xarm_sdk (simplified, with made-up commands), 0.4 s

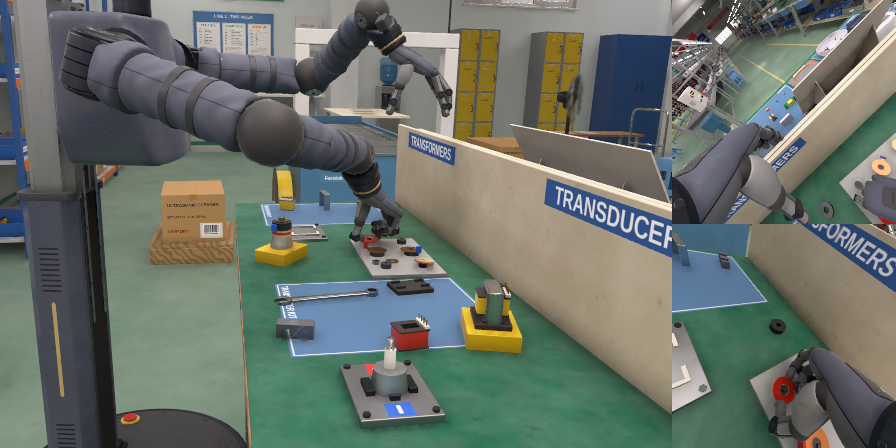R 520 13 13, -16 9 -98, 75 66 -6, 20, tips 17 23 107, 17 72 108, 6 44 74, -10 40 66, -21 39 59. L 617 89 283, 0 0 -100, -100 0 0, 96, tips 15 12 123, 21 -106 124, 4 -106 125, -13 -107 122, -28 -104 102. Base. Camera 463 -1218 358, -1 97 -24, 100 2 2
right.set_servo_cartesian([519.6, 13.4, 12.8, -176.3, -10.0, 131.0])
right.set_gripper_position(178)
right.move_thumb(16.7, 23.0, 106.6)
right.move_index(16.5, 72.3, 108.1)
right.move_middle(6.5, 43.8, 74.1)
right.move_ring(-9.8, 40.2, 65.6)
right.move_little(-21.4, 38.8, 59.4)
left.set_servo_cartesian([616.7, 89.0, 283.3, 179.9, 0.0, -90.0])
left.set_gripper_position(850)
left.move_thumb(15.1, 12.0, 123.1)
left.move_index(21.1, -105.7, 124.2)
left.move_middle(4.0, -106.2, 125.3)
left.move_ring(-12.5, -106.9, 121.5)
left.move_little(-28.1, -104.4, 102.2)
base.move(0.0, 0.0, 0.0)

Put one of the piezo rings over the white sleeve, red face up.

right.set_servo_cartesian([519.3, 12.9, 12.7, -176.3, -10.0, 131.0])
right.set_gripper_position(154)
right.move_thumb(16.8, 24.5, 105.8)
right.move_index(16.5, 70.7, 107.1)
right.move_middle(6.5, 43.9, 73.8)
right.move_ring(-9.8, 40.2, 65.7)
right.move_little(-21.0, 38.9, 58.7)
left.set_servo_cartesian([616.5, 88.7, 283.5, 179.9, 0.0, -90.0])
base.move(-0.2, 0.0, 0.0)
